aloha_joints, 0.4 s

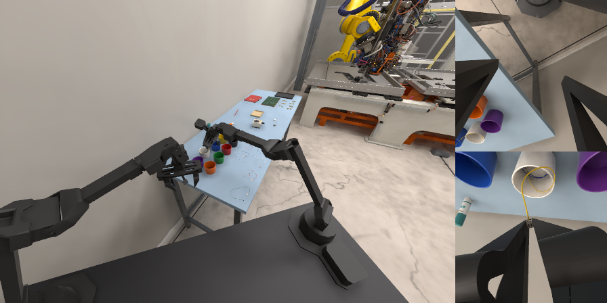R joints 34 38 54 -7 46 -18, 623 -110 146, 60 30 -74, -71 62 -33, 5. L joints 63 27 55 -1 97 62, 284 31 188, 2 -2 -100, 2 100 -2, 66. Camera -125 -24 668, 75 -22 -63, -28 -96 0
[1.104, 0.477, 0.952, -0.011, 1.687, 1.084, 1.00, 0.597, 0.669, 0.939, -0.130, 0.811, -0.315, 0.07]

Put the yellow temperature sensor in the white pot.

[1.105, 0.477, 0.952, -0.011, 1.687, 1.084, 1.00, 0.601, 0.668, 0.984, -0.140, 0.744, -0.958, 0.00]
